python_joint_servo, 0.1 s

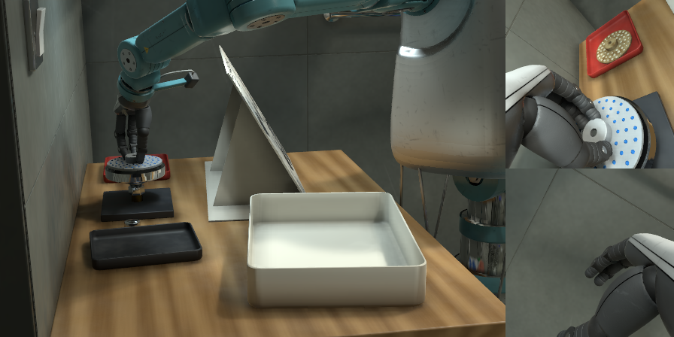R joints -15 28 -26 130 -45 -58 79, 401 -229 50, 54 1 -84, 78 -38 50, 70, tips 15 4 125, 21 89 125, 4 90 125. L joints 85 96 -101 96 101 -32 -19, 411 540 106, 0 0 -100, -98 19 0, 26, tips 15 -27 124, 21 -68 125, 4 -69 125. Torso joints 332. Base. Camera -837 1308 465, 74 -62 -26, -65 -76 -2
right.servo_j([-0.266, 0.488, -0.459, 2.272, -0.783, -1.011, 1.375])
right.gripper.move(0.070)
right.move_thumb(0.015, 0.004, 0.125)
right.move_index(0.021, 0.089, 0.125)
right.move_middle(0.004, 0.090, 0.125)
left.servo_j([1.483, 1.675, -1.764, 1.669, 1.766, -0.556, -0.340])
left.gripper.move(0.026)
left.move_thumb(0.015, -0.027, 0.124)
left.move_index(0.021, -0.068, 0.125)
left.move_middle(0.004, -0.069, 0.125)
torso.move(0.332)
base.move(0.000, 0.000, 0.000)

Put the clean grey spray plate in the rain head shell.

right.move_thumb(0.015, 0.004, 0.124)
left.servo_j([1.471, 1.665, -1.776, 1.659, 1.775, -0.534, -0.350])
left.gripper.move(0.011)
left.move_thumb(0.017, -0.042, 0.120)
left.move_index(0.021, -0.058, 0.123)
left.move_middle(0.004, -0.064, 0.124)
